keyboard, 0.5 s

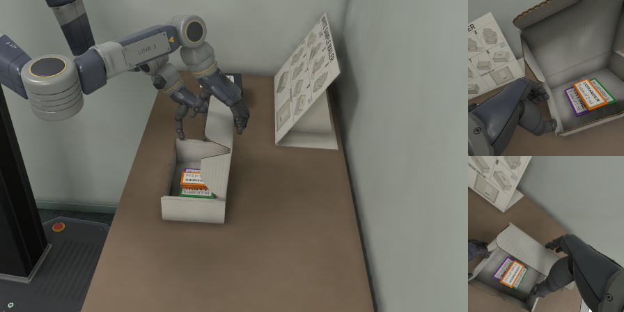R -14 653 963, -21 98 1, 98 21 -4, 96, tips 15 -10 123, 21 100 126, 4 105 125, -13 104 122, -28 103 102. L -79 804 1099, -1 96 -27, -100 -2 -3, 48, tips 15 -14 124, 21 -76 125, 5 -79 125, -12 -79 122, -28 -81 109. Base. Camera 895, 3 62 78, 100 -4 0

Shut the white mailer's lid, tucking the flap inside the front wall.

R> a73 f31 w3 x1 index 1 3 -1 L> r1 s1 z2 index 1 -2 0
